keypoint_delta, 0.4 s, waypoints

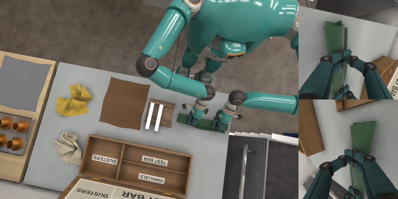R 234 918 23, -11 83 -55, 17 56 81, 0, tips 0 1 143, 12 -2 144, -12 -1 144. L 366 916 -2, -12 82 -56, -17 -57 -80, 0, tips 0 -1 142, 12 0 145, -12 0 144. Base. Camera 1804, 0 99 17, 100 0 0

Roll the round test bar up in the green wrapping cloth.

R498505492500500499500500499t500519488i500485491m500488492 L499505491500499500501499500t500481488i500515491m500514492
